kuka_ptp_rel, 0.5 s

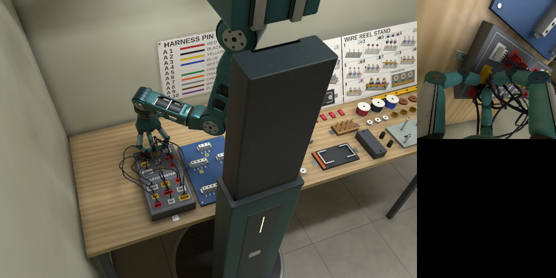R joints -45 4 91 -12 -85 -133, 277 224 845, -41 -1 -91, -91 3 41, 24, tips 0 -20 137, 19 11 136, -17 10 136. Torso joints 801. Base. Camera -630 386 1924, 61 -26 -75, -38 -93 2

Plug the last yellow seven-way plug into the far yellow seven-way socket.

PTP_REL {A1 0.90, A2 1.03, A3 -1.23, A4 0.16, A5 0.36, A6 -0.84}
GRIP(22.2)
SET_index({index_x -1.8, index_y -1.2, index_z 0.6})
